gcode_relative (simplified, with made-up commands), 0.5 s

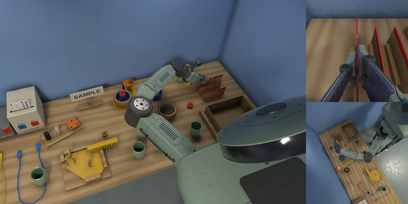R 786 -290 64, -1 -81 -59, -100 1 0, 2. Base. Camera -33 351 1031, 60 -25 -76, -36 -93 3

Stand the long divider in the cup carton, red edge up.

G91 G1 X-7.5 Y0.2 Z67.9 A0.0 B0.0 C0.0 S0.0
